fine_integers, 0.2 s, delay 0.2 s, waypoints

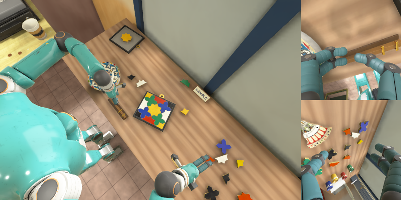R 477 -517 996, 54 -36 -76, 83 10 55, 96, tips 0 -59 145, 12 58 146, -12 51 146. L 405 29 871, 0 -1 -100, -42 -91 1, 13, tips 0 15 130, 12 -15 131, -12 -14 131. Base. Camera 389 -332 1636, 19 26 -94, 76 -65 -3
47723,-51706,99606,17399,17143,1873,9644,0,-5886,14531,1152,5840,14608,-1151,5094,14570,40502,2897,87104,30587,-6684,-8,1281,0,1549,12958,1151,-1471,13105,-1152,-1413,13095,0,0,0

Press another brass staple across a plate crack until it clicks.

47717,-51694,99646,17398,17148,1879,9612,0,-5859,14535,1151,5811,14631,-1151,5067,14571,38000,-2597,86743,31281,-1855,10,1305,0,1569,12964,1152,-1483,13098,-1151,-1425,13088,36,0,0
